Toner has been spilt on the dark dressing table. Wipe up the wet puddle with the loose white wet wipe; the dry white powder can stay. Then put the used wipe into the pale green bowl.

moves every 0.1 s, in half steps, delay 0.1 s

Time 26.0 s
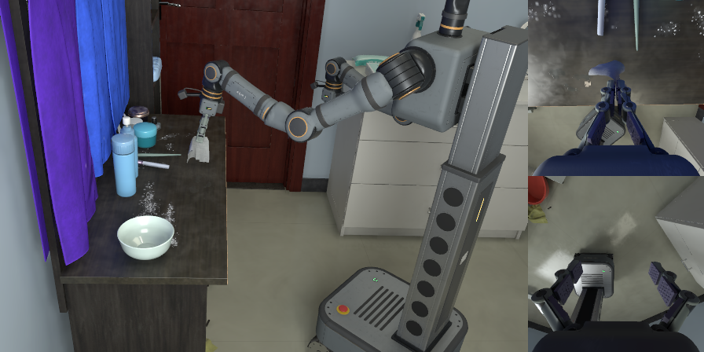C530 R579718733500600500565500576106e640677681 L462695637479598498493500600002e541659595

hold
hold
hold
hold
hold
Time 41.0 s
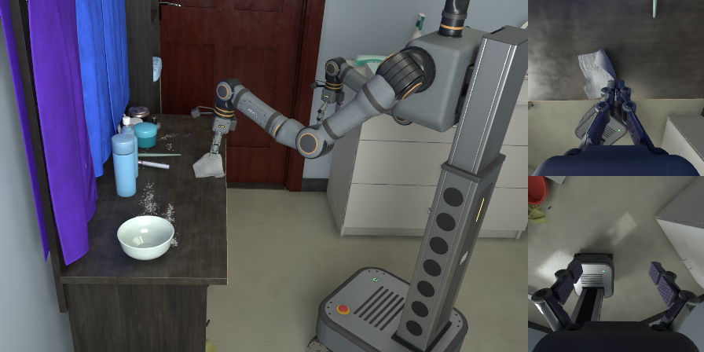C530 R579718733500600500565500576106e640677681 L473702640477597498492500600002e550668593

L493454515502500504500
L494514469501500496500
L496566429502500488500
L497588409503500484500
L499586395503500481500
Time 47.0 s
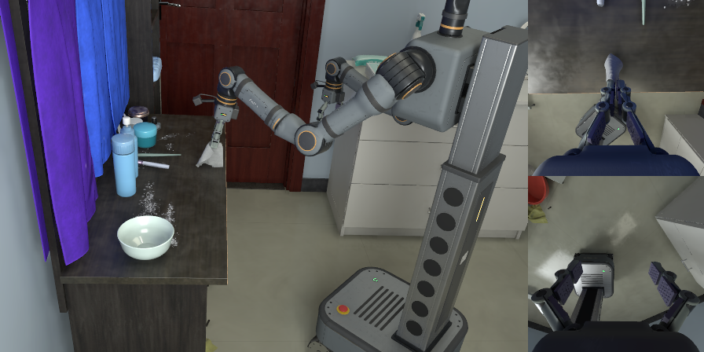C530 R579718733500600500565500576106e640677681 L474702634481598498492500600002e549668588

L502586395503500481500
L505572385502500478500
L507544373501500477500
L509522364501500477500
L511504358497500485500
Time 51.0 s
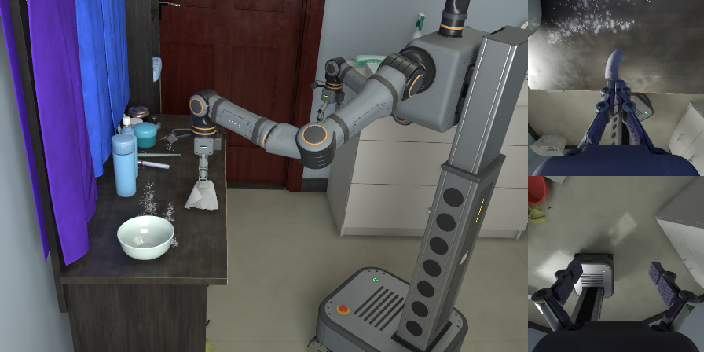C530 R579718733500600500565500576106e640677681 L472696570500600492493508599002e543644535

hold
hold
hold
hold
hold
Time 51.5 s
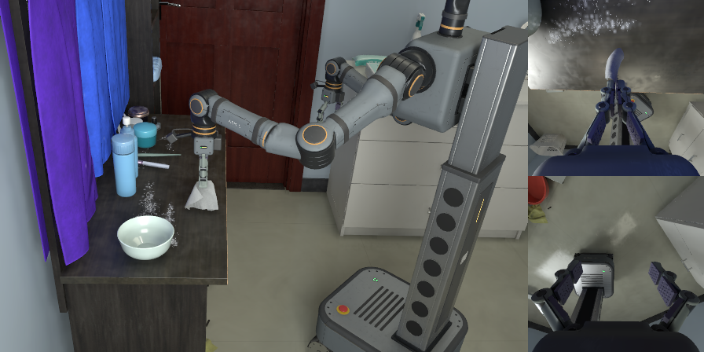C530 R579717733500600500565500576106e640677681 L472696570500600492493508599002e543644535

hold
hold
hold
hold
hold
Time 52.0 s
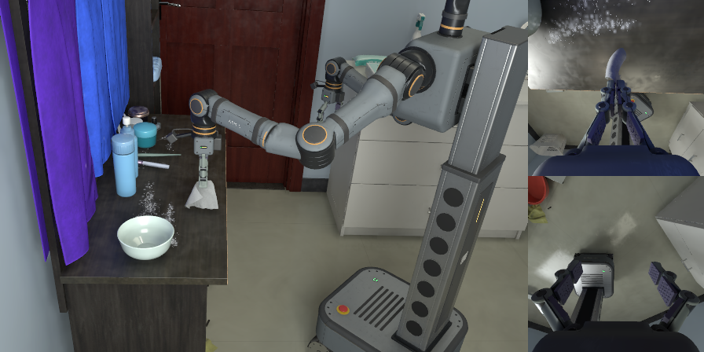C530 R579718733500600500565500576106e640677681 L472696570500600492493508599002e543644535

hold
hold
hold
hold
hold
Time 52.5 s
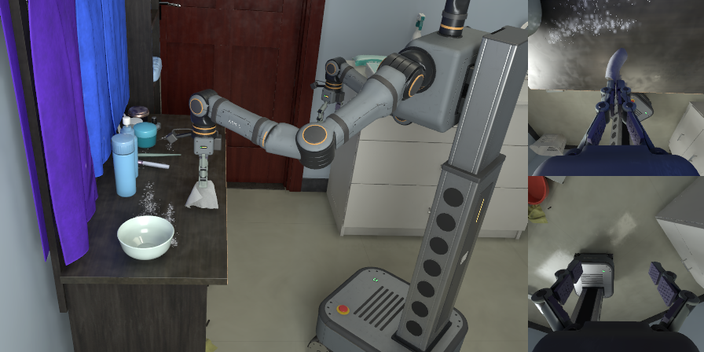C530 R579718733500600500565500576106e640677681 L472696570500600492493508599002e543644535

hold
hold
hold
hold
hold
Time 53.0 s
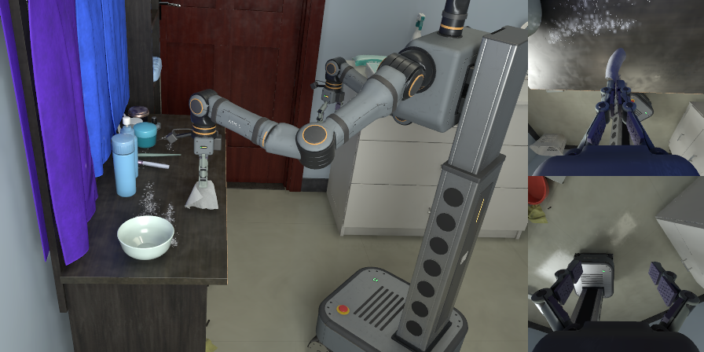C530 R579718733500600500565500576106e640677681 L472696570500600492493508599002e543644535

hold
hold
hold
hold
hold
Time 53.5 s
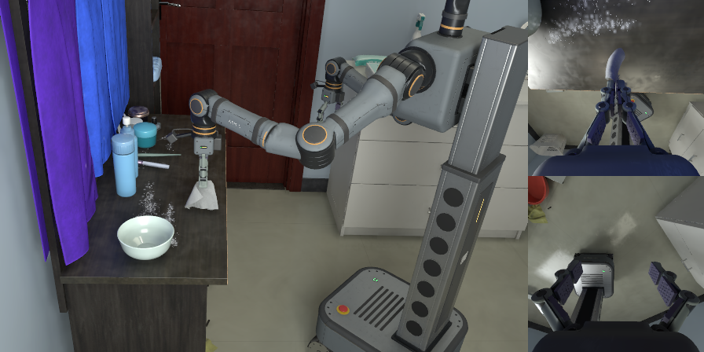C530 R579718733500600500565500576106e640677681 L472696570500600492493508599002e543644535

hold
hold
L491480477497500503500
L476460451495500506500
L461440425492498509500
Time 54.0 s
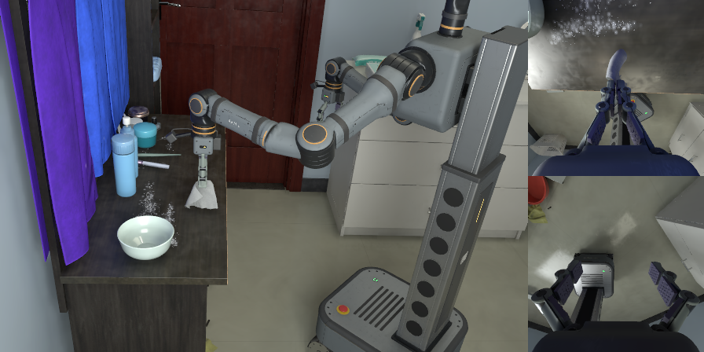C530 R579718733500600500565500576106e640677681 L469692565499600490492509599002e542642534

L452428408491498511500
L447424398490498512500
L443426393490500512500
L439434389487500515500
L437446385486498517500
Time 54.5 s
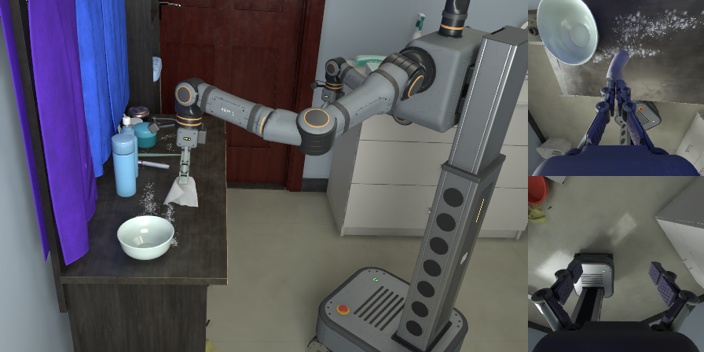C530 R579717733500600500565500576106e640677681 L458679547491598485491514599002e540631530

L435460381483498520500
L436474379483498520500
L442484392483498520500
L452492411484498516500
L471496444488500511500
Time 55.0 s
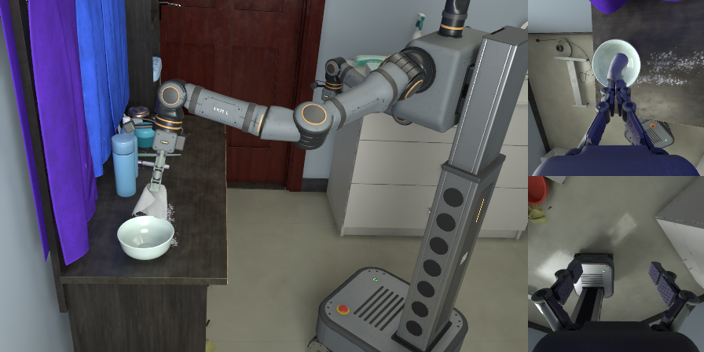C530 R579717733500600500565500576106e640677681 L444674524480595475487522597002e537631534

L486498473
hold
L501498498497500503500
L504498501
hold
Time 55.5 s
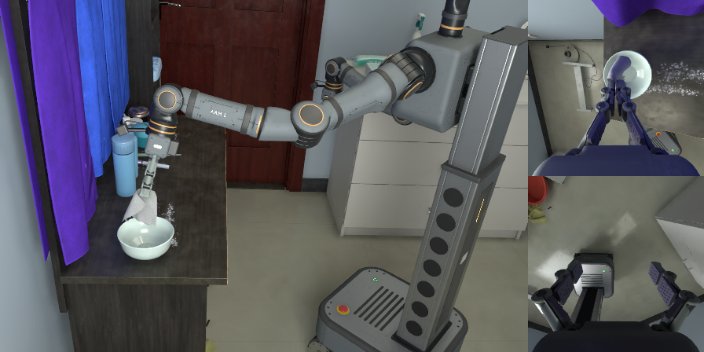C530 R579718733500600500565500576106e640677681 L442674520477593472486525596002e536631535

hold
hold
hold
hold
hold
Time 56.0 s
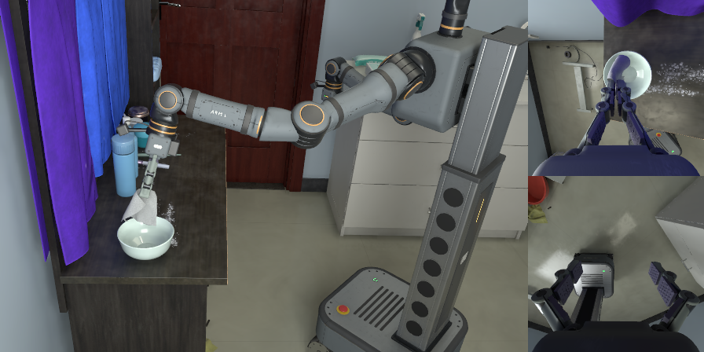C530 R579718733500600500565500576106e640677681 L442674520477593472486525596002e536631535

L504520498
L503544497
L501570496
L499584494
L500590497
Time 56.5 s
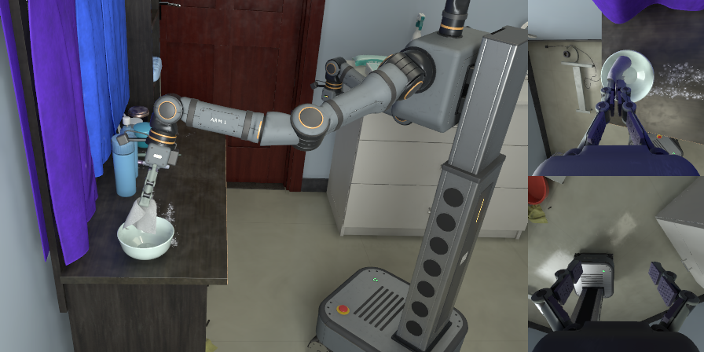C530 R579717733500600500565500576106e640677681 L442684519477593472486525596002e536634537

L500588497
L501580498
L503572500
L504564501
L504554501500500500535
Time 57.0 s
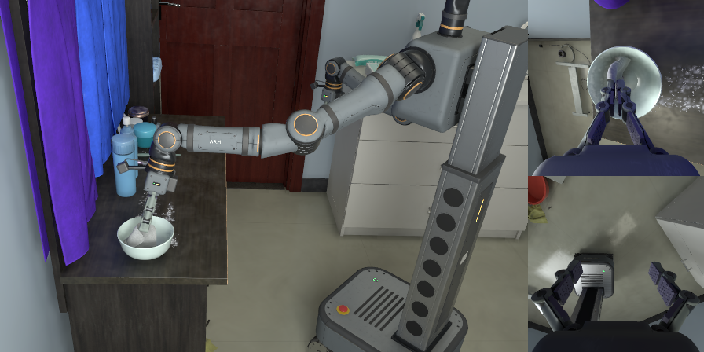C530 R579717733500600500565500576106e640677681 L441701519477593473486525596002e535640543

L504536501
hold
hold
hold
hold
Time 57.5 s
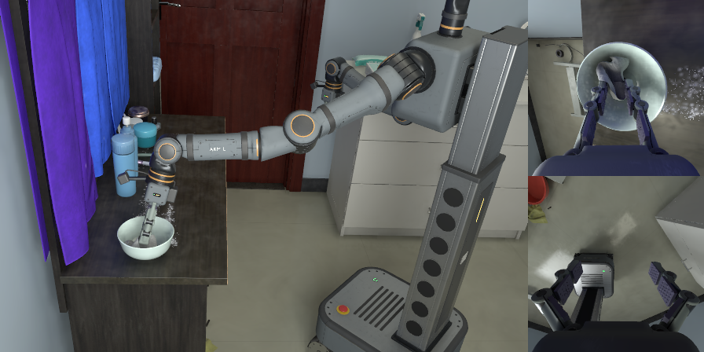C530 R579718733500600500565500576106e640677681 L441706519477593472486525596037e534641546

hold
hold
hold
L506466499499500502504
L506434499499500502510
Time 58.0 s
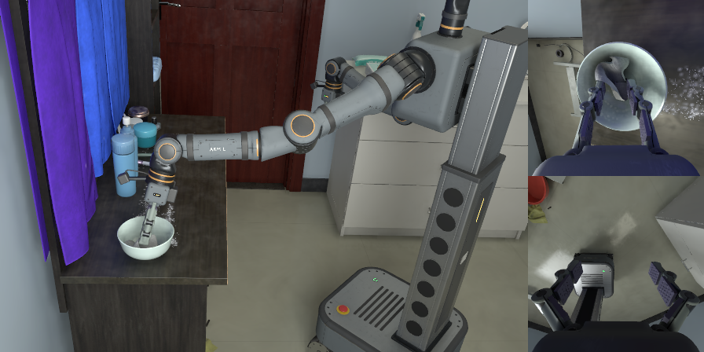C530 R579718733500600500565500576106e640677681 L441706519477593472486525596037e534641545

L506400499
L510384501502500501540
L520372504502500501535
L534372510501500498540
L542384512501500498540
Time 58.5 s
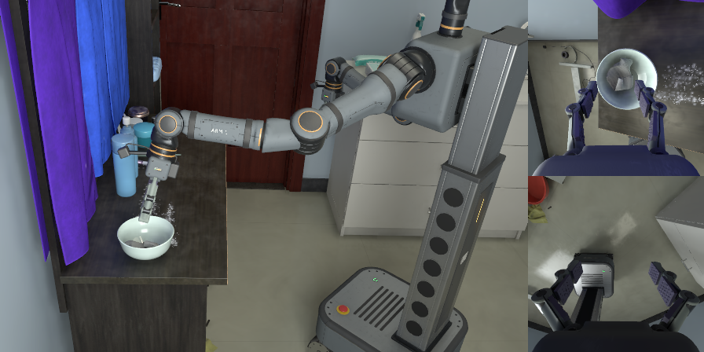C530 R579718733500600500565500576106e640677681 L443683519476593472486525596077e538633533

L544404513501500498529
L531438513
L519468511
hold
hold
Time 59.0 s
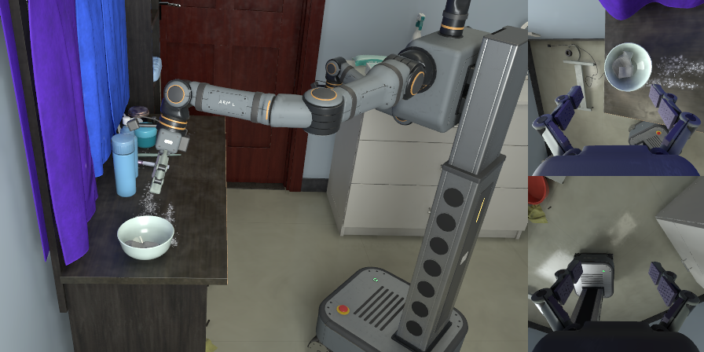C530 R579718733500600500565500576106e640677681 L448671522477593472486525596106e542617525

L506496499
hold
hold
hold
hold
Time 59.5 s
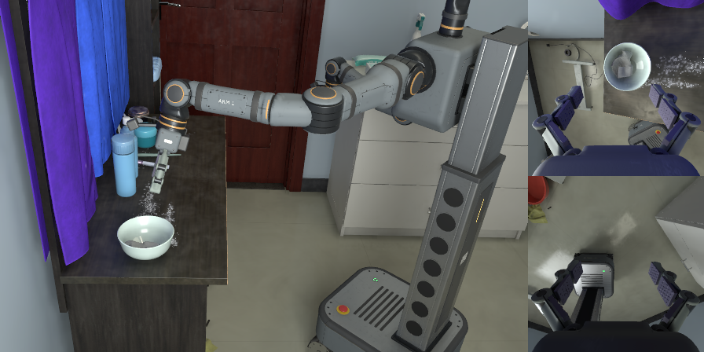C530 R579717733500600500565500576106e640677681 L448671522477593472486525596106e542617525

hold
hold
hold
hold
hold
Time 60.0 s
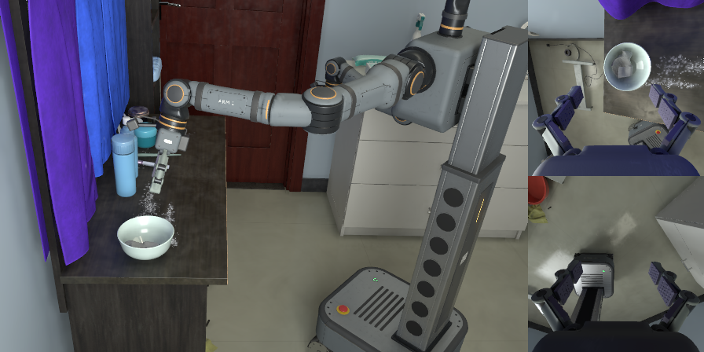C530 R579717733500600500565500576106e640677681 L448671522477593473486525596106e542617525

hold
hold
hold
hold
hold
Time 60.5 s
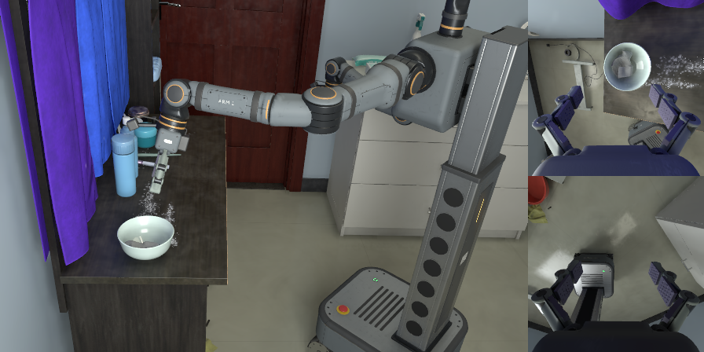C530 R579717733500600500565500576106e640677681 L448671522477593472486525596106e542617525

hold
hold
hold
hold
hold
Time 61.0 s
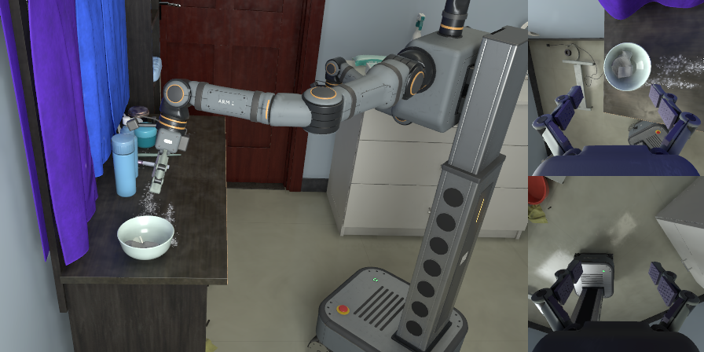C530 R579717733500600500565500576106e640677681 L448671522477593472486525596106e542617525

done
